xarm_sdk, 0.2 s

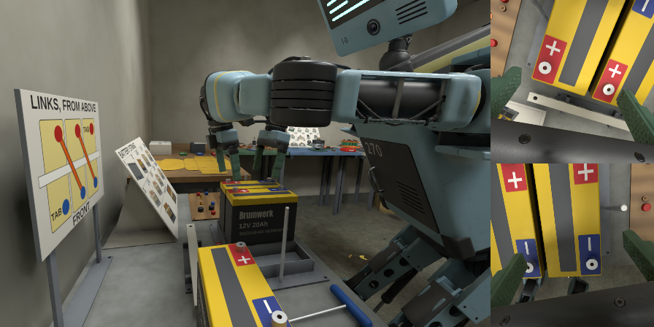R 438 -24 203, 18 13 -98, 48 -87 -3, 110. L 544 31 203, -19 -7 -98, -48 88 3, 110. Base. Camera 457 672 352, 6 -98 -19, -100 -7 5
right.set_servo_cartesian([438.2, -24.3, 202.8, -178.1, -12.7, 28.5])
right.set_gripper_position(847)
left.set_servo_cartesian([543.7, 31.5, 202.7, 178.4, -11.5, -151.1])
left.set_gripper_position(850)
base.move(0.0, 0.0, 0.0)

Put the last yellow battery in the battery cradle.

right.set_servo_cartesian([471.5, -14.7, 205.8, -178.6, -12.5, 41.1])
left.set_servo_cartesian([562.3, 62.1, 206.7, 178.9, -11.7, -138.7])
base.move(0.3, 0.0, 0.0)
